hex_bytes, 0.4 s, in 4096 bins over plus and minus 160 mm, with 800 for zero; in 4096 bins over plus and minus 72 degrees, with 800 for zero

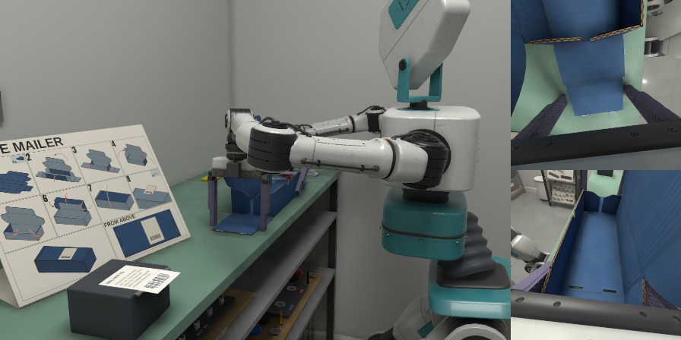R 68 367 1473, -29 57 -77, -94 0 35, 124. L -47 375 1150, -3 100 -8, 95 0 -32, 124. Base. Camera 1249, 0 20 98, 100 1 0

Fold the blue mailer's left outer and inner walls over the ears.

8008008008008008000A08067FF8058077FD80141C800800800
